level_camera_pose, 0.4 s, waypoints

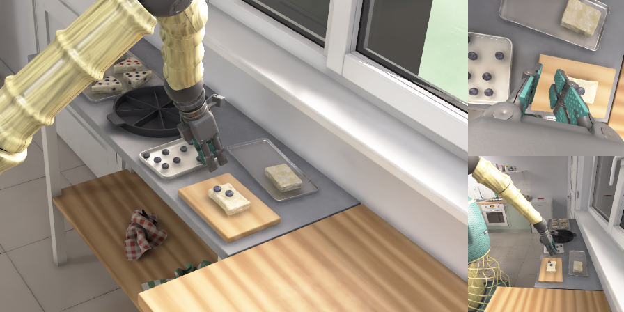R 2 1014 1579, 31 94 17, 48 0 -88, 26. Base. Camera 1105, 3 54 84, 100 -5 0
R500753645531594517548500412026 B500500500

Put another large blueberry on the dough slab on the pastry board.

R486757680525593528573501432026
